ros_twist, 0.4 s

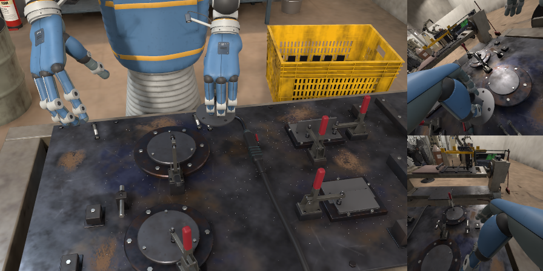R 783 -218 292, 3 47 -88, 94 -32 -14, 154, tips 26 -17 196, 37 167 199, 7 168 200, -22 168 194. L 703 143 164, -2 1 -100, -98 20 2, 32, tips 27 -47 197, 37 -105 200, 7 -105 200, -22 -100 194. Camera 1673 -50 849, -76 12 -64, 16 99 0

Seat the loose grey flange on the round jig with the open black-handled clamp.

right_twist: {linear: {x: 0.068, y: -0.009, z: -0.027}, angular: {x: 0.24, y: 0.03, z: -0.18}}
right_gripper: {position: 0.154}
right_thumb: {thumb_x: 0.000, thumb_y: 0.000, thumb_z: 0.000}
right_index: {index_x: 0.000, index_y: 0.000, index_z: 0.000}
right_middle: {middle_x: 0.000, middle_y: 0.000, middle_z: 0.000}
right_ring: {ring_x: 0.000, ring_y: 0.000, ring_z: 0.000}
left_twist: {linear: {x: 0.073, y: -0.207, z: -0.009}, angular: {x: 0.01, y: 0.00, z: -0.09}}
left_gripper: {position: 0.017}
left_thumb: {thumb_x: 0.000, thumb_y: 0.003, thumb_z: 0.000}
left_index: {index_x: 0.001, index_y: -0.004, index_z: 0.001}
left_middle: {middle_x: 0.000, middle_y: 0.000, middle_z: 0.000}
left_ring: {ring_x: 0.000, ring_y: 0.000, ring_z: 0.000}
